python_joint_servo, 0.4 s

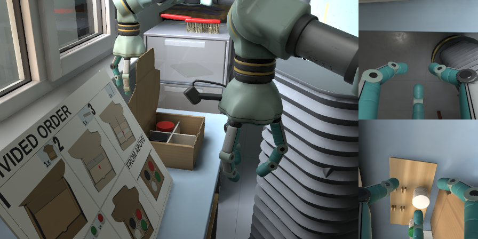R joints 98 53 -101 90 127 -104 -56, 529 -349 851, 0 0 -100, -57 82 0, 71, tips 0 -44 147, 38 22 146, -37 22 147. L joints 85 43 -73 106 -138 132 -77, 481 218 890, 0 0 -100, -3 -100 0, 40, tips 0 28 147, 24 -14 147, -24 -14 147. Torso joints 251. Base. Camera 768 657 1199, -33 -85 -41, -93 36 2
right.servo_j([1.718, 0.920, -1.760, 1.566, 2.224, -1.807, -0.980])
right.gripper.move(0.071)
right.move_thumb(0.000, -0.044, 0.147)
right.move_index(0.038, 0.022, 0.146)
right.move_middle(-0.037, 0.022, 0.147)
left.servo_j([1.481, 0.748, -1.267, 1.857, -2.411, 2.302, -1.349])
left.gripper.move(0.040)
left.move_thumb(0.000, 0.028, 0.147)
left.move_index(0.024, -0.014, 0.147)
left.move_middle(-0.024, -0.014, 0.147)
torso.move(0.251)
base.move(0.000, 0.000, 0.000)

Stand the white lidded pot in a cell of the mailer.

right.servo_j([1.640, 0.765, -1.736, 1.508, 2.171, -1.750, -1.021])
right.gripper.move(0.072)
left.servo_j([1.484, 0.748, -1.266, 1.858, -2.410, 2.304, -1.349])
torso.move(0.250)
